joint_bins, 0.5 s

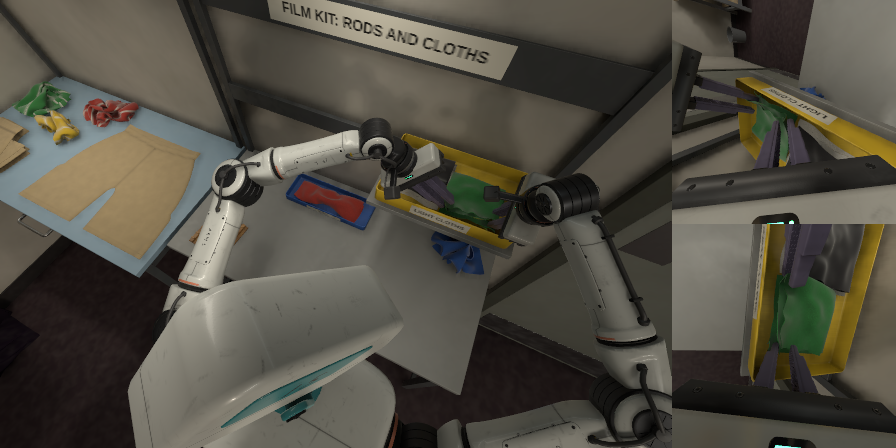R joints 129 45 -101 85 103 -87 -51, 563 -254 361, 41 7 -91, 91 1 41, 20. L joints 110 11 -81 70 -71 63 -96, 555 -129 370, 26 -66 -71, -26 66 -71, 14. Torso joints 327. Base. Camera 79 -79 973, 44 22 -87, 44 -90 -1

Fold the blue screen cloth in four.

122 113 129 96 145 103 114 41 129 133 129 133 129 130 129 27 128 128 128 128
